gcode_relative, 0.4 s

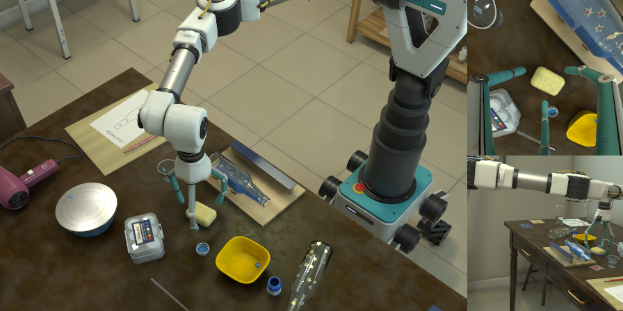R 701 -167 31, 0 0 -100, -17 99 0, 92, tips 0 -52 200, 45 26 199, -46 26 199. Camera 1181 463 1087, -47 -48 -74, -70 72 -3

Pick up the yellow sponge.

G91 G1 X0.1 Y-0.2 Z-5.6 A0.0 B0.0 C0.0 S91.9
